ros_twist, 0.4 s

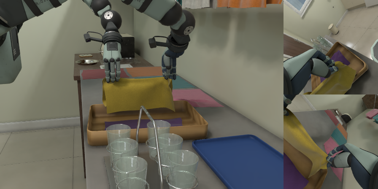R 586 -88 137, 0 0 -100, 15 99 0, 0, tips 16 46 100, 17 55 104, 4 31 101, -11 42 103. L 401 -57 137, 0 0 -100, 17 99 0, 0, tips 14 -29 104, 18 -40 105, 4 -37 105, -10 -39 102. Base. Camera 254 -882 342, 28 91 -29, 96 -29 0

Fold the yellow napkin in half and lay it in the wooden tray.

right_twist: {linear: {x: -0.005, y: -0.012, z: -0.009}, angular: {x: 0.00, y: 0.00, z: 0.00}}
right_gripper: {position: 0.000}
right_thumb: {thumb_x: 0.000, thumb_y: 0.000, thumb_z: 0.000}
right_index: {index_x: 0.000, index_y: 0.000, index_z: 0.000}
right_middle: {middle_x: 0.000, middle_y: 0.000, middle_z: 0.000}
right_ring: {ring_x: 0.000, ring_y: 0.000, ring_z: 0.000}
left_twist: {linear: {x: -0.001, y: -0.013, z: -0.007}, angular: {x: 0.00, y: 0.00, z: 0.00}}
left_gripper: {position: 0.000}
left_thumb: {thumb_x: 0.000, thumb_y: 0.000, thumb_z: 0.000}
left_index: {index_x: 0.000, index_y: 0.000, index_z: 0.000}
left_middle: {middle_x: 0.000, middle_y: 0.000, middle_z: 0.000}
left_ring: {ring_x: 0.000, ring_y: 0.000, ring_z: 0.000}
cmd_vel: {linear: {x: 0.000, y: 0.000}, angular: {z: 0.000}}
